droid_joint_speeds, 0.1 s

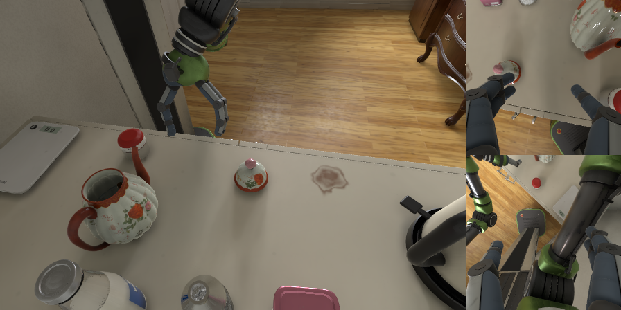R joints 22 85 137 -41 115 38, 256 -219 1400, 5 0 -100, 5 -100 0, 126, tips 0 -75 146, 12 74 147, -12 74 147. L joints -22 21 106 42 -109 80, 569 -57 975, 44 -22 -87, -65 -75 -14, 90, tips 0 54 145, 12 -53 147, -12 -53 146. Torso joints 596. Camera 946 -169 1327, -58 30 -76, 52 85 -7

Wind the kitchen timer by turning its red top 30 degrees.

[0.00, 0.00, 0.00, 0.00, 0.00, 0.00, 0.00, 0.000, 0.000, 0.000, 0.000, 0.000, 0.000, 0.000, 0.000, 0.000, -0.37, -0.06, 0.10, 0.05, -0.06, 0.38, 0.28, 0.000, 0.000, 0.000, 0.000, 0.000, 0.000, 0.000, 0.000, 0.000, 0.000]
